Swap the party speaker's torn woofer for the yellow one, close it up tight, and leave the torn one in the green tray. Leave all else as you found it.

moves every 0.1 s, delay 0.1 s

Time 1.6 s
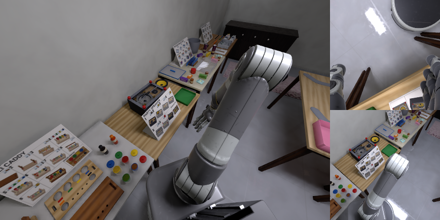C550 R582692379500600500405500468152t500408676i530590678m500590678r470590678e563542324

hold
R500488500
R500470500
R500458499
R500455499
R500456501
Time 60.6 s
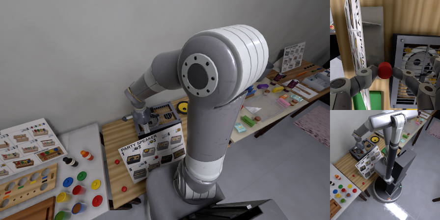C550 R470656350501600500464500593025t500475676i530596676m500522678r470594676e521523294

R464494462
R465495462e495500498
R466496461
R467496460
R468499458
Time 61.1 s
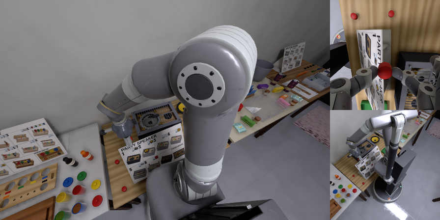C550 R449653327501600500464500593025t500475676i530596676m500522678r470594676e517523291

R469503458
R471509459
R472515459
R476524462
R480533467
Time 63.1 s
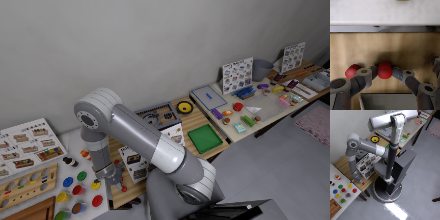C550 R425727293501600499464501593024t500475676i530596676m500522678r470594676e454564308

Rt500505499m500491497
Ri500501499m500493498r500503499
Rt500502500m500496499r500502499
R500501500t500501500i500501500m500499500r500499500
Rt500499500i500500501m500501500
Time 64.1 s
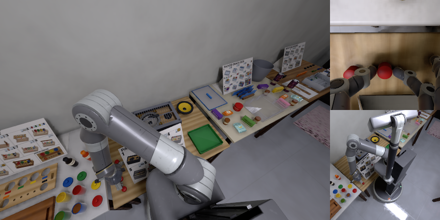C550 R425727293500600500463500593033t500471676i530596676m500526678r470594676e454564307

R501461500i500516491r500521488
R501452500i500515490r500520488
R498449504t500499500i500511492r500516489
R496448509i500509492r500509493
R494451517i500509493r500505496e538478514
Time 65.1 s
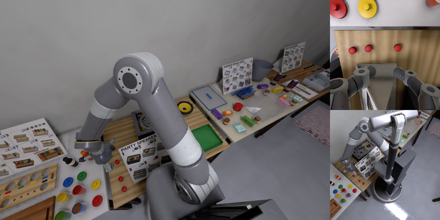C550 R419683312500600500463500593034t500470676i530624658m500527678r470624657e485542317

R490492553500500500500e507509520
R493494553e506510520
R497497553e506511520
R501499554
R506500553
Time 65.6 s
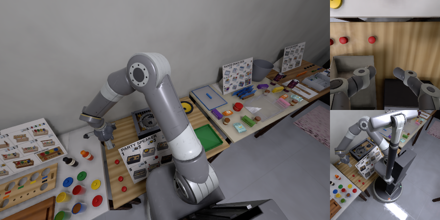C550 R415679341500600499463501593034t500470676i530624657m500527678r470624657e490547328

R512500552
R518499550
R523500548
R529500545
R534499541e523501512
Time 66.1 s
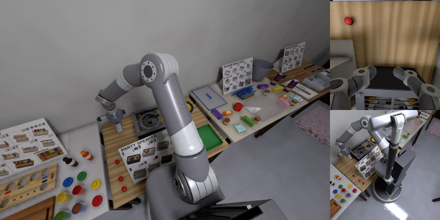C550 R424679369500600499463501593034t500470676i530624657m500527678r470624657e496551337

R538499537e526500511
R542500533
R545500529
R547500526
R548499523
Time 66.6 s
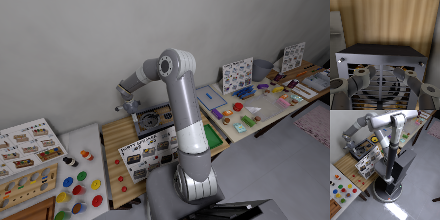C550 R447679387500600500463500593034t500470676i530624657m500527678r470624657e510551342

R550500520
R550500517e529495499
R549500514e529496498
R544501512e524496497
R536505508e518499499
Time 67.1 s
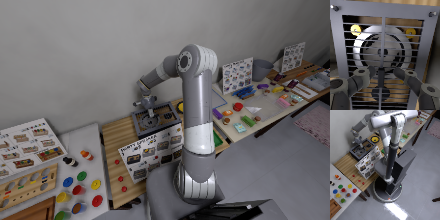C550 R472679396500600500463500593034t500470676i530624657m500527678r470624657e526548341

R524506505
hold
R502500500
hold
R500500500
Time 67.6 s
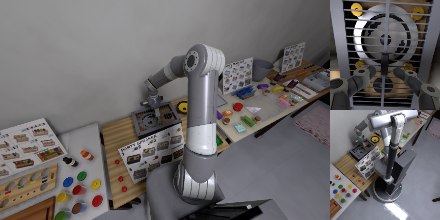C550 R483681399500600500463500593034t500470676i530624657m500527678r470624657e531548341

R500505500
R500513500
R500516500
R500514500501500500500
R500511500
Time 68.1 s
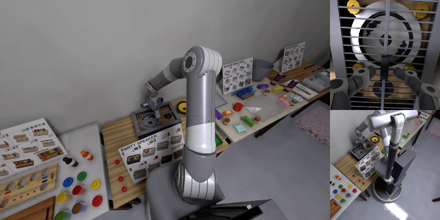C550 R483686399500600500463500593034t500470676i530624657m500527678r470624657e531550343

R500507500
hold
R500501500
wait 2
Rt500504501m500494500
hold
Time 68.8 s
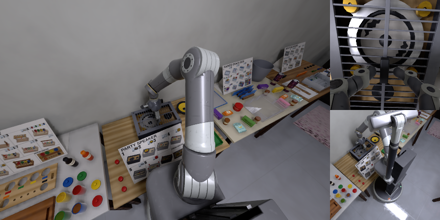C550 R483689399500600500463500593034t500470675i530624657m500527678r470624657e530551345

Rt500504500m500494499
Rt500506500m500494500
Rt500506500m500495500
Rt500506500m500495500
Rt500506500m500494500
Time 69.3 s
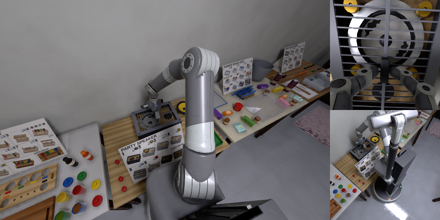C550 R483688399500600500464500593020t500476676i530624657m500518678r470624657e530551345

Rt500506500m500499500
Rt500506499
Rt500508497i500499501m500487495r500499501
Rt500521490i500494505m500464481r500496504
Rt500533482i500493506m500448465r500493506
Rt500537478i500492506m500445459r500491507
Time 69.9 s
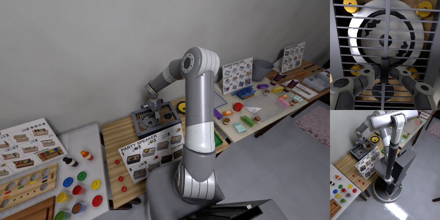C550 R483688399500600500463500593012t500480676i530623659m500516678r470624658e530551345

Ri500492506m500446460r500491507
Rt500536479i500492506r500494504
Ri500492505r500497502
R500499500i500492505
R500497500i500492505
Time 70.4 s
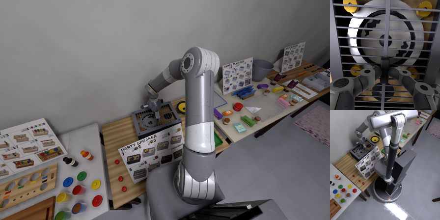C550 R483689399500600501463500593011t500481675i530610668m500515678r470606671e530551345

R500493500i500492505r500502498
R500490500i500492504
R500488500
R500485500
R499478499i500497501
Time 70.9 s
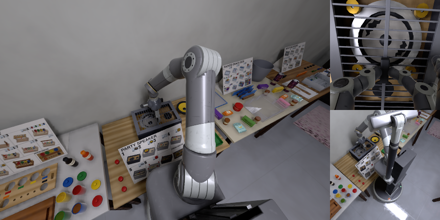C550 R483685399500600501463499593010t500482675i530598675m500515678r470602674e530549343

R498467497500499500500
R494459493500495500500
R489456488500492500500e503482478
R483460483499488500500
R477466480499484500500
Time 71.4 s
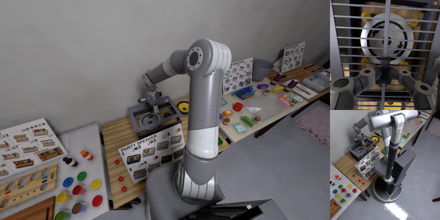C550 R480667396500600501457499590010t500482675i530595676m500515678r470602674e532541333

R474473478500482500500
R473480478500482499500
R472485480499482499500
R472489482499482500500
R472492484500482500500
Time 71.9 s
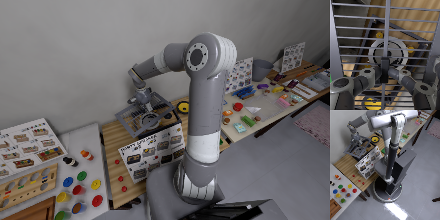C550 R468654385500600501433499574010t500482675i530595676m500515678r470602674e528535325

R471493484500482500500
R470494486499483500500
R470495488499483500500
R471496490500482500500e491508511
R470497491500482501500
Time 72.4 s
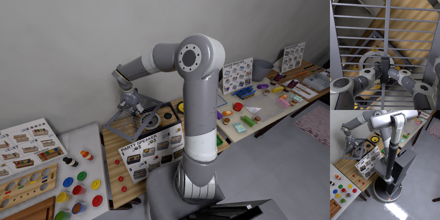C550 R450651376501600500410500544010t500482675i530595676m500515678r470602674e523537327

R469499492500482501500
R468499494500482500500
R467501495500482500500
R468503496500483501500
R468506498500483501500
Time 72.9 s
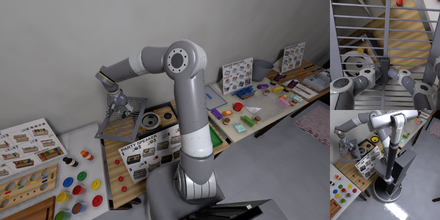C550 R432650373500600500401500510010t500482675i530595676m500515678r470602674e515543334

R467509500500482500500
R466515502500482500500
R466523503501483501500
R470531503501485501500
R477538503501488500500e478531517
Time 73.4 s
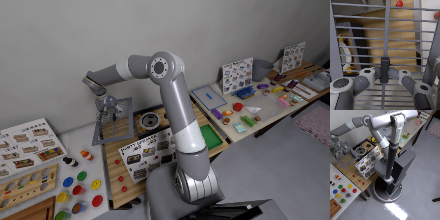C550 R414658373500600500403500477010t500482675i530595676m500515678r470602674e501554342

R485543503500492501500e483530516
R493546502500496501500e488525513
R499547501e491523512
R500547500
R501547501
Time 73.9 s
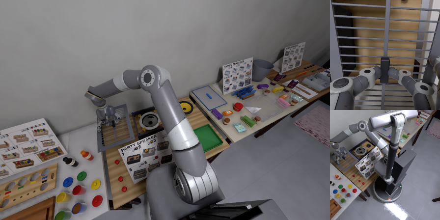C550 R406680374501600500407501464010t500482675i530595676m500515678r470602674e491570350

R501547501
R501547500
R501547500e492529509
R501544500e493529508
R501540500
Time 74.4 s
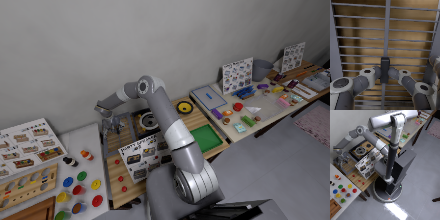C550 R406710375501600500407501464010t500482675i530595676m500515678r470602674e486585355

R501532500
R501524500
R501515501
hold
R500499499
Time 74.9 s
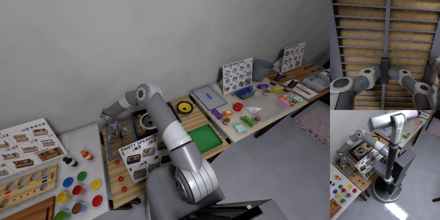C550 R406726375500600500407500464010t500482675i530595676m500515678r470602674e482596357

hold
hold
R500501500t500519492m500468484r500503498
Rt500501500m500499500r500501500
Rt500498500m500501500
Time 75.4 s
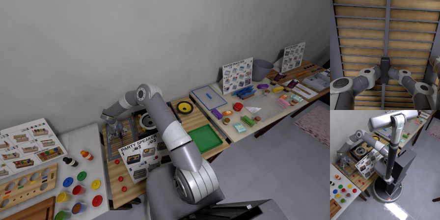C550 R406727375500600500407500464011t500481675i530595676m500516678r470601675e482596357

Rt500498500m500502500
Rt500497499m500503499
R500499500t500492500i500508496m500509500r500507496
R500486500t500490500i500516491m500509499r500513491
R501470500t500493501i500517490m500506500r500511492
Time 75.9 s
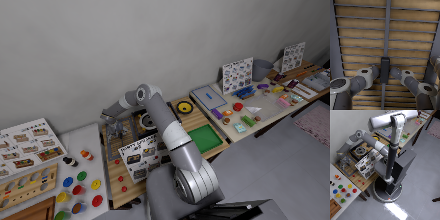C550 R406726374500600500407500464025t500475675i530599674m500523678r470605672e482596357

R503457500t500498500i500516490m500502500r500510492
R506453501500502499500t500501500i500512492r500512491e516470497
R513453502499504499500i500510492r500510492e521469498
R522456503499507500500i500507494
R531462504499510500500
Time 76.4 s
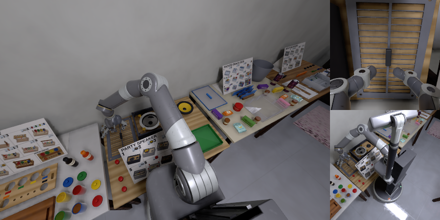C550 R411703375500600500405500468032t500471675i530621660m500527678r470623659e489581355

R538469505499512499500r500501499
R543476505499513499500r500501499
R547482506500514499500
R550488506500515499500e536478493
R550492506499516500500
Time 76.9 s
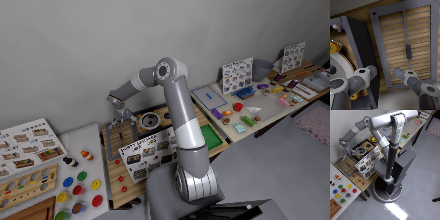C550 R430689377500600501401500488032t500472675i530624657m500527678r470624657e507563351

R551495507499516500500
R551497506499516499500
R550499506499516499500
R550500506500516499500
R551499506500515500500
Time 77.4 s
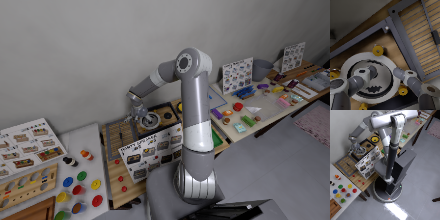C550 R461686381500600500402500522032t500472675i530624657m500527678r470625657e525553346

R550499506499515500500e529490490
R548499506499515499500e526492490
R546500505500514499500e522493489
R538503504500512500500e517495492
R529506503500509500500e512498497
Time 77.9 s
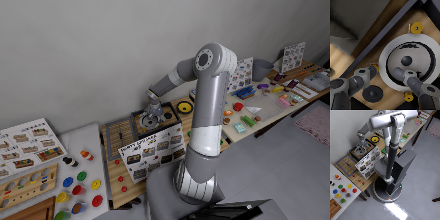C550 R487686384500600500412500548032t500472675i530624657m500527678r470625657e539547339

R516504503e505500499
hold
hold
hold
R501509499500501500500
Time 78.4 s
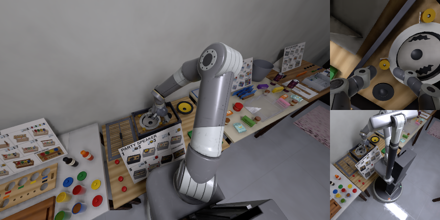C550 R493687384500600500415500553032t500472675i530624657m500527678r470625657e543546338

R501518499
R500518499499501499500
R499514500
hold
R500502499
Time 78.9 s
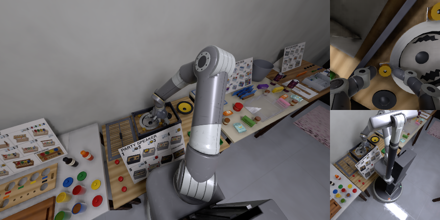C550 R493695384501600499416501554032t500472675i530624657m500526678r470625657e541550342

hold
hold
Rt500503501m500496500
Rm500495500
Rt500504500m500495500
Rt500505500m500495500
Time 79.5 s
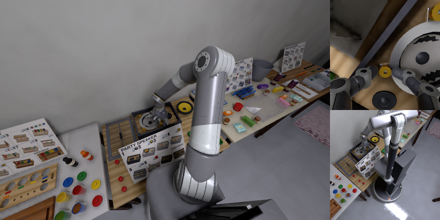C550 R493695384501600499416501554026t500474676i530624657m500523678r470625657e540550342

Rt500505500m500501500
Rt500501500m500499500
Rt500511496i500497502m500481493r500497503
Rt500522490i500493506m500463482r500493506
Rt500531484i500492506m500453472r500493506
Ri500492506r500492506
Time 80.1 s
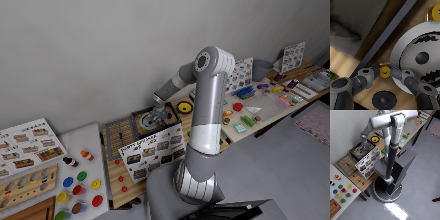C550 R493695384501600499416501555019t500478675i530620661m500520677r470620661e540550342

Rt500530485i500492506m500454473r500492506
Ri500492505r500492506
R500499500500498500500i500492505r500492505
R500499501500492500500i500492505r500492505
R499500501500486500500i500492505r500493504
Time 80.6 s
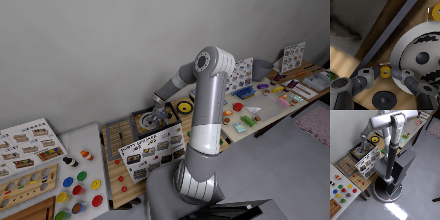C550 R493695384501600499415501553018t500479675i530607669m500520677r470608670e540550342

R499499501500483500500i500492504r500492504
R499499501500483501500i500491504
R499500501500483501500r500494503
R499499500500483500500i500496502r500494503
R499499500500483500500
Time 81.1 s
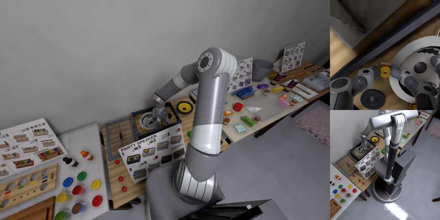C550 R493695384500600499404500529018t500479675i530596675m500520677r470599674e543551343

R499500500500483500500e507504502
R499499500500483500500
R499499500500483500500
R499500500500484500500
R499500500500484500500
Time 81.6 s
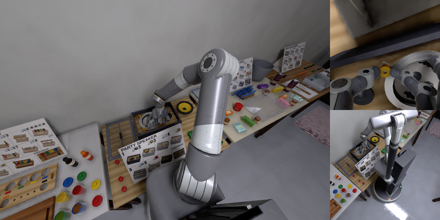C550 R493695384501600500400501494017t500479675i530595676m500519677r470595677e546553344

R499500500500484500500
R499500500500485500500
R499500500500491500500
R499500500500497500500
hold
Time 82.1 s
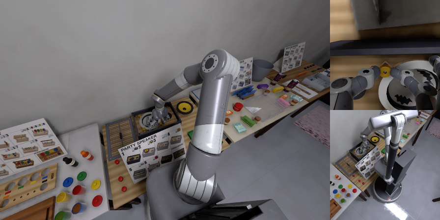C550 R493695384501600500404501471017t500479675i530595676m500519677r470595677e547554344

hold
R499499500t500516494m500475490
R499498500t500499500m500499500
R499497499t500499500m500501500
R499494499t500498500m500502500
R495484497500502500500t500498499m500503499
R487476495500505500500t500497500m500503500
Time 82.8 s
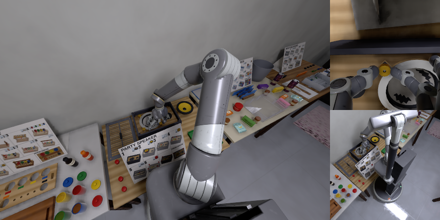C550 R493694384501600500404501470022t500476676i530594676m500521678r470595677e547553343

R471482489500511500500t500497500i500513493m500503500r500514493e486491495
R456494483500517500500t500497500i500517491m500503500r500517491
R450501480500519500500i500521488r500521487
R451502480500518500500i500517488m500501500r500517488
R459502483500515500500t500499501i500512491r500510492
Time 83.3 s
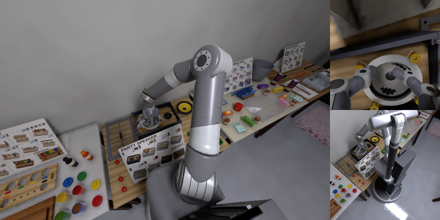C550 R475687377501600500400501494029t500473675i530611667m500525677r470611668e536549342

R468501487500512501500i500507494r500507494
R482500493500507501500i500504496r500505496
Ri500502498
R501500500
hold
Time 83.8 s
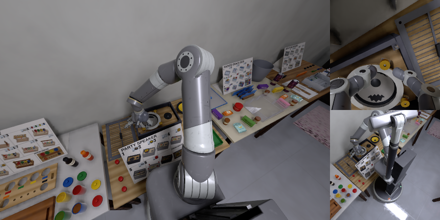C550 R461688372501600500401501512031t500472676i530624657m500526677r470622659e525549343

R500502500r500503497
R500509500
R500516500499499501500e500511510
R500517500e500511510
R500514500e498508507
